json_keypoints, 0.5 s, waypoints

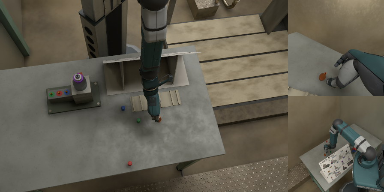R 511 -291 95, 16 13 -98, 63 -78 0, 28, tips 16 17 124, 15 76 125, 6 43 74. Base. Camera 647 -678 1296, -18 32 -93, 75 65 8
{"arm": {"points": [491.7, -306.4, 212.7, 495.6, -272.0, 95.3, 525.8, -309.2, 95.2], "thumb": [15.5, 16.9, 124.5], "index": [15.3, 76.3, 125.2], "middle": [5.8, 43.2, 73.7]}, "base": [0.0, 0.0, 0.000]}

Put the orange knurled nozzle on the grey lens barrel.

{"arm": {"points": [492.8, -304.5, 206.6, 496.9, -270.2, 89.2, 527.2, -307.4, 89.2], "thumb": [15.6, 16.9, 124.5], "index": [15.2, 76.7, 125.2], "middle": [5.7, 43.3, 73.9]}}
